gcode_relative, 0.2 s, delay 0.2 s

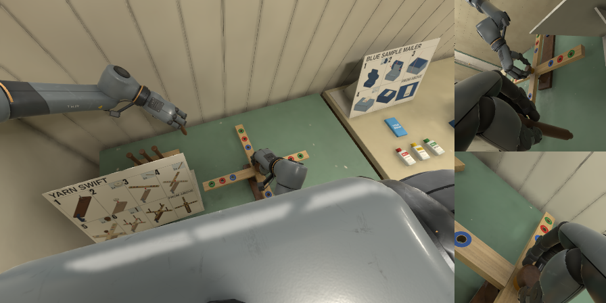R 328 -201 113, 1 2 -100, 99 13 1, 26, tips 13 26 123, 25 67 124, 6 69 124, -14 64 121. L 531 71 238, 21 -30 -93, 72 69 -5, 8, tips 17 -35 123, 25 -58 124, 6 -62 124, -13 -56 121. Base. Head -14 64. Camera 110 -16 791, 42 -11 -90, -25 -97 0

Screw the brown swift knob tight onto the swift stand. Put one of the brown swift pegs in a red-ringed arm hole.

T1 G91 G1 X-0.1 Y-1.0 Z0.0 A0.0 B0.3 C-22.4 S9.1
T1 M100 (thumb) 0.8 -5.6 3.4
T1 M100 (index) 0.5 3.4 2.0
T1 M100 (middle) 0.0 1.5 0.3
T2 G91 G1 X-0.1 Y-0.4 Z-0.1 A0.0 B0.0 C0.0 S0.0
